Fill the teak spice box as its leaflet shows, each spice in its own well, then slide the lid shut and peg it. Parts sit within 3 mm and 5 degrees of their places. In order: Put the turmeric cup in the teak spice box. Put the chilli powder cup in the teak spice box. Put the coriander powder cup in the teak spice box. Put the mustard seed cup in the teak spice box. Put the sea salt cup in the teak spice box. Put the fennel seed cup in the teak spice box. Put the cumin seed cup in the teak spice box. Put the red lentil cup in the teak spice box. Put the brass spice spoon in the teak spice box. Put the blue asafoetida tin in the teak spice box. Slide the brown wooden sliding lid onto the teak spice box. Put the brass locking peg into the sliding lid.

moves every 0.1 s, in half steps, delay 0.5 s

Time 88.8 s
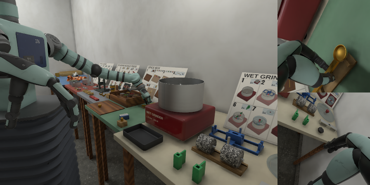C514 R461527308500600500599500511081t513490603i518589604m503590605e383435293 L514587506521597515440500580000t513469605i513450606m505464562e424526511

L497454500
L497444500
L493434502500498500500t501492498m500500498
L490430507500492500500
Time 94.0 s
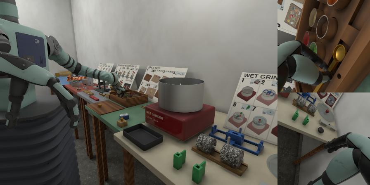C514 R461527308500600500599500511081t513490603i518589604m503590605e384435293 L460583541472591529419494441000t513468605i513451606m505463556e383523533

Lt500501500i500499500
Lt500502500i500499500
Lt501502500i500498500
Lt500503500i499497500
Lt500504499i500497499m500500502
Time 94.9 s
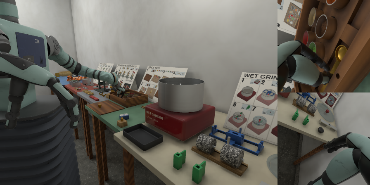C514 R461527308500600500599500511081t513490603i518589604m503590605e384435293 L460583541472592529419494441001t513471606i513450606m505463556e383523533

L497474498e500484510
L497466498m500499501
L498464499m500499501
L499472502t500499500
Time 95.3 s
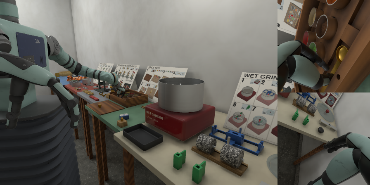C514 R461527308500600500599500511081t513490603i518589604m503590605e384435293 L460583541472592529419494441002t513471604i513449605m506464559e383523533

Lm500500501
hold
L498496499
hold
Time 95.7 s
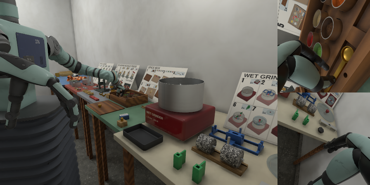C514 R461527308500600500599500511081t513490603i518589604m503590605e384435293 L460579541472592529419494441006t512475604i513448605m506464561e383521534

hold
L499478494
L501458486498502499500t500504500i500496500
L504458464496504495500t500509500i500490500
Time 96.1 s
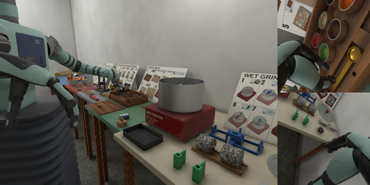C514 R461527308500600500599500511081t513490603i518589604m503590605e384435293 L460576541472592529419494441005t513474604i513448605m506464562e383519535

L508468439494504491500t500514500i500485500
L512482419493506490500t500517500i499483500
L514492406490508490500t500517500i500484500
L516496400488508489500
L516496400489508487500
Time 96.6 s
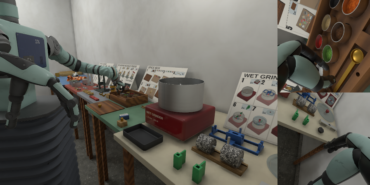C514 R461527308500600500599500511081t513490603i518589604m503590605e384435293 L460571540473592529419494442006t513475604i513447605m506464562e383518536

L516496400489508487500
L515498402488506489500e530536465
L515496402488506489500e533536462
L515496399489508487500e534538458
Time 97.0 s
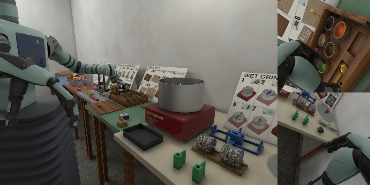C514 R461527308500600500599500511081t513490603i518589604m503590605e384435293 L464567523481595525416497446034t512492604i512428605m506464562e385522533

L515498402489508487500
L515498402488508489500
L515500402488506489500
L515504405488506489500e531528448
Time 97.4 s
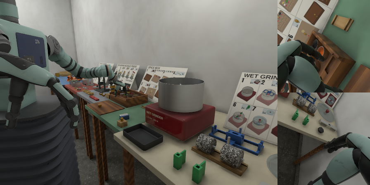C514 R461526308500600500599500511081t513490603i518589604m503590605e384435293 L469567498492598517413502451042t512498604i513423605m506464562e393533524

L513522415492506491500e528520456
L510540428494504495500e520518460
L507542453e511514471
L503532475e506506485
